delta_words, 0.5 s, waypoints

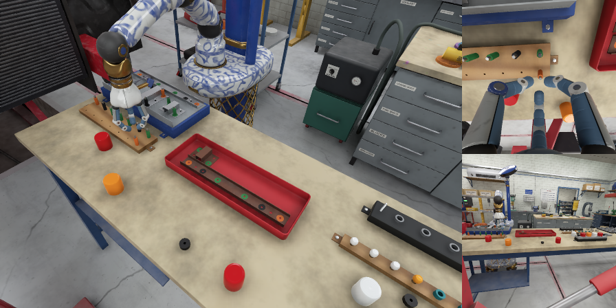R -287 553 662, -1 100 0, 34 0 -94, 21, tips 0 -19 147, 16 9 146, -15 9 146. Base. Camera 611, 3 71 70, 100 -5 0

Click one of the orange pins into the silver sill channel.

R left 1 down 51 near 8 ccw 3 open 1t500500500i499500499m500500500 B500500500
